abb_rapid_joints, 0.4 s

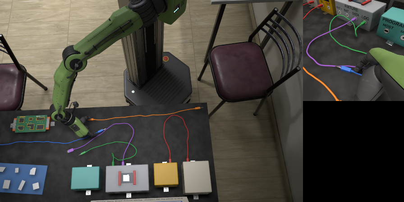R joints -61 67 48 53 106, 84 -608 25, 0 51 -86, 89 -39 -23, 52, tips 15 2 124, 15 93 126, 6 43 74, -10 40 66. Torso joints 714. Base. Camera 630 -715 1471, -26 27 -93, 75 67 -2
MoveAbsJ [-61.4,66.9,47.7,53.0,105.5], vmax, fine, tool0;
g_MoveTo 51.5;
Set_thumb [14.8,1.6,124.3];
Set_index [15.0,92.7,125.5];
Set_middle [6.3,43.4,74.4];
Set_ring [-9.9,40.4,66.2];
Set_torso [713.8];
Set_base [0.0,0.0,0.0];

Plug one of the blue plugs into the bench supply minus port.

MoveAbsJ [-62.8,66.1,48.4,55.8,103.5], vmax, fine, tool0;
g_MoveTo 51.1;
Set_thumb [14.6,1.6,124.3];
Set_index [14.8,91.6,125.7];
Set_middle [6.3,43.4,74.6];
Set_ring [-9.9,40.5,66.5];
